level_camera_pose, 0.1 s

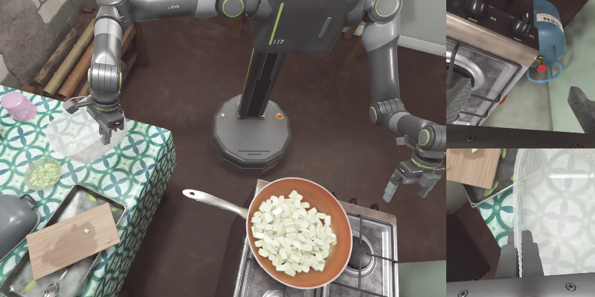R -294 737 368, -22 91 -35, -70 11 71, 3. L 617 750 221, 6 88 -48, 99 0 14, 110. Camera 875, 7 90 43, 100 -8 0
R426684342478591465430511571003 L654688305506588452599500514110

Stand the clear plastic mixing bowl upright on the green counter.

R420695347469590470430500571000
